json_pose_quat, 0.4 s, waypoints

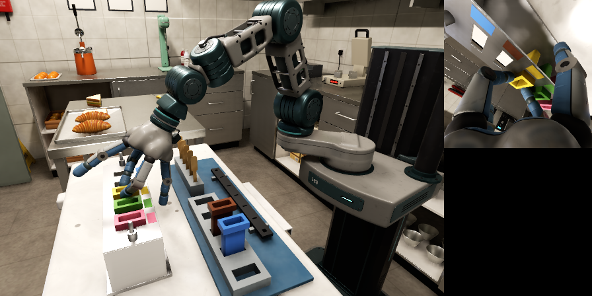R 694 -117 975, 57 -7 -82, 16 99 2, 26, tips 0 -22 156, 97 0 156, 0 22 157, -99 0 156. Base. Camera 776 420 1297, -48 -77 -41, -85 53 0
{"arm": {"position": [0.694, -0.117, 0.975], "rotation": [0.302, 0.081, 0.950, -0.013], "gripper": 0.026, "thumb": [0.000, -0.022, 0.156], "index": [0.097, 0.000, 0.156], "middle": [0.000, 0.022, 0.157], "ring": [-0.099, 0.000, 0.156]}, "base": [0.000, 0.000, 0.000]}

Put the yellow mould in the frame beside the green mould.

{"arm": {"position": [0.694, -0.118, 0.975], "rotation": [0.301, 0.081, 0.950, -0.014], "gripper": 0.030, "thumb": [0.000, -0.025, 0.157], "middle": [0.000, 0.025, 0.157]}}
